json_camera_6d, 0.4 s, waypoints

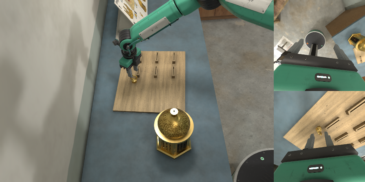R -19 -94 1249, 11 59 80, 57 -69 43, 36. L 364 280 529, 10 59 80, -65 -57 50, 110. Base. Camera 1026, -10 -59 -80
{"right": {"position": [-0.019, -0.094, 1.249], "rotation": [-0.811, -0.413, 0.414, 0.574, -0.694, 0.435], "gripper": 0.036}, "left": {"position": [0.364, 0.280, 0.529], "rotation": [-0.754, 0.571, -0.326, -0.649, -0.569, 0.504], "gripper": 0.110}, "base": [0.000, 0.000, 0.000]}

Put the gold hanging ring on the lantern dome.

{"right": {"position": [-0.016, -0.067, 1.281], "rotation": [-0.878, -0.330, 0.346, 0.468, -0.740, 0.482], "gripper": 0.036}, "left": {"position": [0.364, 0.280, 0.529], "rotation": [-0.754, 0.570, -0.327, -0.649, -0.570, 0.503], "gripper": 0.110}, "base": [0.000, 0.000, 0.000]}
